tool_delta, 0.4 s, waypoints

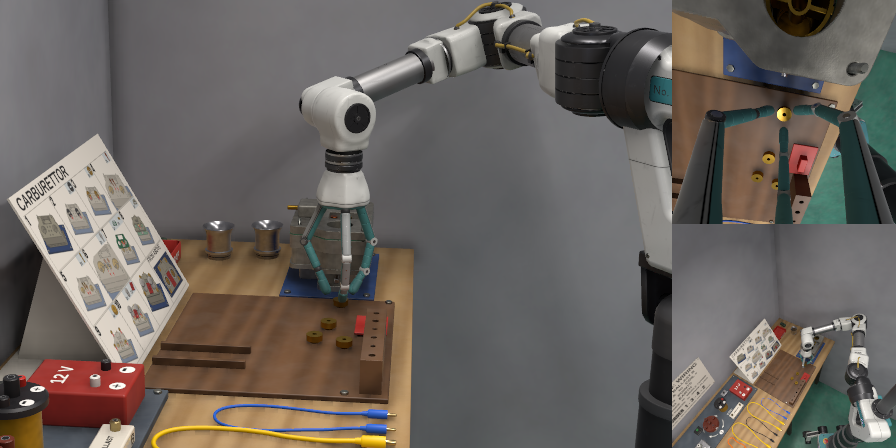R 21 616 1722, 0 100 0, 92 0 -39, 34, tips 0 -24 199, 20 11 199, -21 11 200. Base. Camera 644, 1 28 96, 100 -2 0

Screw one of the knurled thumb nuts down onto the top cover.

R501501515500500500488t500507500i496498500m507497500 B500500500
